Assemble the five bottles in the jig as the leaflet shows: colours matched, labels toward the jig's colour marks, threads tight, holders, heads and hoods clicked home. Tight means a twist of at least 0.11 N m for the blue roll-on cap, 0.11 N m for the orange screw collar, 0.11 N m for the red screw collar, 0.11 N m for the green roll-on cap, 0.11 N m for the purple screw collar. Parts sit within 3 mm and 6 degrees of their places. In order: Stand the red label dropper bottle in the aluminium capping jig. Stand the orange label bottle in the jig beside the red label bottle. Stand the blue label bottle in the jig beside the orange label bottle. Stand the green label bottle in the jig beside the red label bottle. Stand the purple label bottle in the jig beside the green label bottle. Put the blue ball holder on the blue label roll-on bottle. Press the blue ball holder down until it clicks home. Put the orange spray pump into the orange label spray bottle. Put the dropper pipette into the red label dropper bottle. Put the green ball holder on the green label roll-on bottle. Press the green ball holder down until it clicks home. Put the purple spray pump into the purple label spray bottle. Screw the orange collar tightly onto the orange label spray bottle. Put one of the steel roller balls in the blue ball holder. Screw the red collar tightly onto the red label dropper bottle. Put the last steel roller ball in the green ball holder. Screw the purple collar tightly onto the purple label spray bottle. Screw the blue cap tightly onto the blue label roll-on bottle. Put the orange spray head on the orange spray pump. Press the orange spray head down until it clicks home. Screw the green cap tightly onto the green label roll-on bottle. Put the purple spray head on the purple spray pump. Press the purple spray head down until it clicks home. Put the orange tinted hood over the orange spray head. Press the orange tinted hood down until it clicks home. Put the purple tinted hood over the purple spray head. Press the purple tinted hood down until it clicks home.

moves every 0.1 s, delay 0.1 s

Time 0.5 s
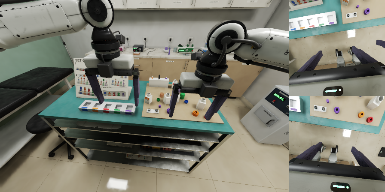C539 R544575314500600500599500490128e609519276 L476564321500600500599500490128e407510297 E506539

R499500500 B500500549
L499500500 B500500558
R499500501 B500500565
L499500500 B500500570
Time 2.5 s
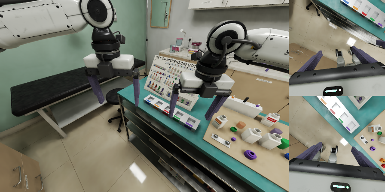C538 R544575314500600500599500490128e609520277 L476564321500600500599500490128e406510296 E506539

B559499487
B556500488
B550500489
B540500491
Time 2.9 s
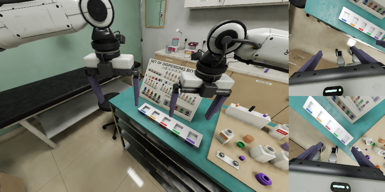C539 R544575314500600500599500490128e608519275 L476564321500600500599500490128e406510293 E506539

B528499493
B514499496
hold
hold
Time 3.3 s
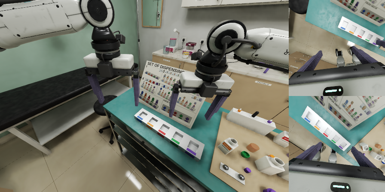C539 R544575314500600500599500490128e608519277 L476564321500600500599500490128e406510295 E506539

hold
hold
hold
hold
